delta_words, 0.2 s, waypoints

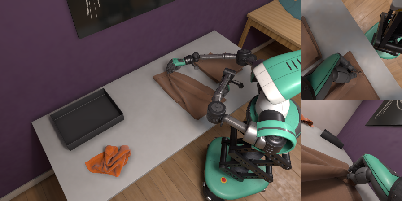R 135 1233 1190, -60 79 -14, -77 -61 -17, 1, tips 16 37 125, 22 53 127, 3 52 127, -13 49 123, -28 49 109. L 459 1228 928, -48 78 -40, -60 -63 -50, 0, tips 16 -38 125, 21 -52 126, 3 -48 125, -12 -48 122, -28 -49 110. Base. Camera 1279, 0 80 60, 100 0 0

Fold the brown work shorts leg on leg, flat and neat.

R right 4 down 7 away 4 tipleft 1 close 1t507547472i496471485m502484491r501498498l500500500 L right 10 down 12 away 7 tipaway 0t506453472i496527486m502511494r500500500 B500500500
